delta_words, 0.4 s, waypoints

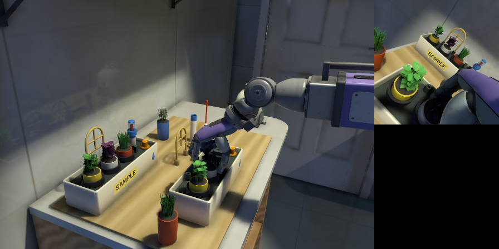R 64 418 679, -1 100 -8, -97 1 25, 40, tips 15 15 122, 24 70 123, 6 71 123, -8 29 64, -17 31 56. Camera 519, 1 41 91, 100 -3 0

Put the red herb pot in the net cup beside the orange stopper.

R up 8 open 17t500493500i500512500m500512500r499501505l500500506
